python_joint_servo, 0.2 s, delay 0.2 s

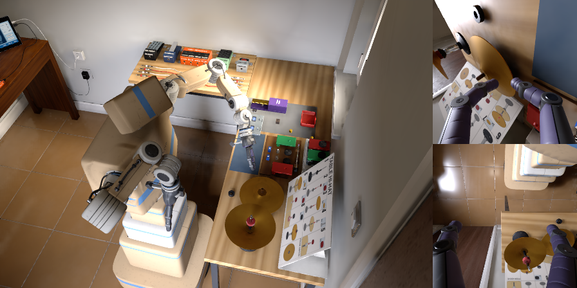R joints 158 37 -102 125 -84 59 86, 247 -243 334, 0 0 -100, 0 100 0, 126, tips 0 -74 146, 0 74 147. L joints 75 63 -95 109 -24 4 45, 446 199 65, 38 -69 -61, 7 69 -72, 18, tips 0 17 146, 0 -17 147. Torso joints 435. Base. Camera 572 -845 1467, -18 62 -76, 97 25 -2
right.servo_j([2.763, 0.648, -1.785, 2.188, -1.462, 1.026, 1.499])
right.gripper.move(0.126)
right.move_thumb(0.000, -0.074, 0.146)
right.move_index(0.000, 0.074, 0.147)
left.servo_j([1.310, 1.105, -1.657, 1.907, -0.415, 0.073, 0.788])
left.gripper.move(0.018)
left.move_thumb(0.000, 0.017, 0.146)
left.move_index(0.000, -0.017, 0.147)
torso.move(0.435)
base.move(0.000, 0.000, 0.000)

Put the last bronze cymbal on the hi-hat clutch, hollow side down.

right.servo_j([2.761, 0.649, -1.784, 2.191, -1.459, 1.023, 1.502])
left.servo_j([1.276, 1.114, -1.668, 1.868, -0.380, 0.114, 1.128])
